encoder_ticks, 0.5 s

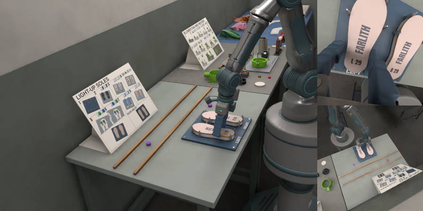R joints -59 13 135 -19 30 -120, 255 302 849, 16 -4 -99, 25 -96 8, 66. Torso joints 79. Base. Camera -394 1314 1594, 64 -62 -46, -73 -67 -10
1372,2196,3585,1836,2394,686,66,79,0,0,2048

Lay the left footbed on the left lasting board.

1374,2194,3589,1835,2392,686,68,79,0,0,2048
